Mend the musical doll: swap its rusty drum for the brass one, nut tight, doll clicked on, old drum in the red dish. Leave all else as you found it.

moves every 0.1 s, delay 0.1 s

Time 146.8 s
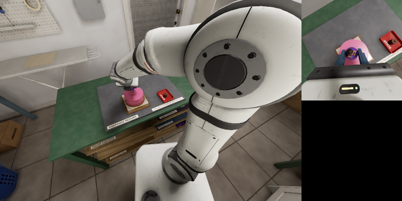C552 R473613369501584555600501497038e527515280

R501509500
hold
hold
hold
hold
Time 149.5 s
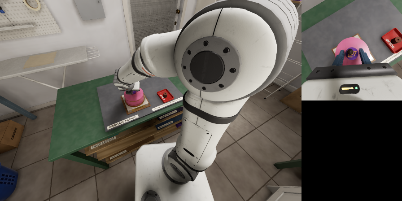C552 R473619369501583555600500497056e525516282

R500491493
R500481487
R500472483500500500524
R499462481
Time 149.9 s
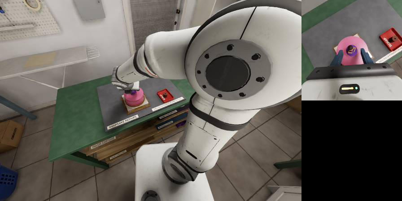C552 R473612364501583555600500497056e530515277

R499458481
R499459484
R499464488
R500474492
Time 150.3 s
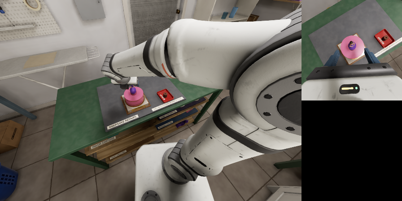C552 R472595357501583555600500497080e539514268

R500484495
R500492498
hold
hold
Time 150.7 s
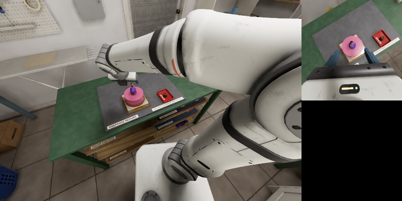C552 R472590355501583555600500497080e540515267

hold
hold
hold
hold
